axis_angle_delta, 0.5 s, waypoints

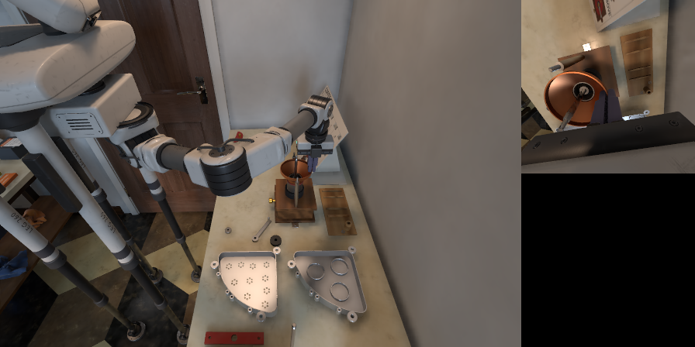R 753 72 206, -1 -1 -100, 100 1 -1, 3. Base. Camera 622 -595 786, -5 74 -67, 100 2 -5

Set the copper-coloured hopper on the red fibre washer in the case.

position: 0.0 0.0 -0.1; rotation: 0.73 0.64 -0.22 0.1; gripper: 1.5
base: 0.0 0.0 0.0
